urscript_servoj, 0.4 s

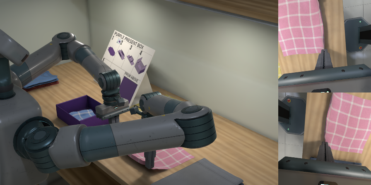R joints 110 48 -112 129 -83 71 -13, 475 -199 839, 1 9 -100, 100 0 1, 2. L joints 102 23 -101 119 -84 75 6, 477 18 839, 0 -9 -100, -100 0 0, 2. Torso joints 564. Base. Camera -381 -1306 1754, 54 73 -41, 79 -61 -3
servoj([1.9139, 0.8325, -1.9477, 2.2432, -1.4534, 1.2447, -0.2218]) # right
rq_move(251) # right
servoj([1.7727, 0.3943, -1.7546, 2.0844, -1.4692, 1.3013, 0.0968]) # left
rq_move(251) # left
set_torso([0.564])
set_base([0.000, 0.000, 0.0000])

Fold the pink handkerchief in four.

servoj([1.9515, 0.8072, -1.9418, 2.1523, -1.3616, 1.2799, -0.3042]) # right
rq_move(255) # right
servoj([1.7967, 0.3913, -1.7235, 1.9965, -1.3951, 1.3386, 0.0071]) # left
set_torso([0.563])
set_base([0.000, 0.000, -0.0005])
